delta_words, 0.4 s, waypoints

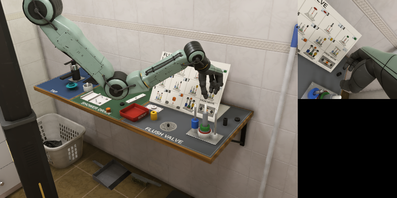R 244 601 1174, 7 100 -4, 69 -2 73, 41, tips 19 26 149, 31 86 150, 8 86 150, -14 48 79. Base. Camera 802, -3 47 88, 100 6 0

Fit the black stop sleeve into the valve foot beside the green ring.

R right 92 down 114 away 29 tipaway 3 cw 26 tipleft 3 open 1t500500500i500499500m500501500r500500500 B500500500
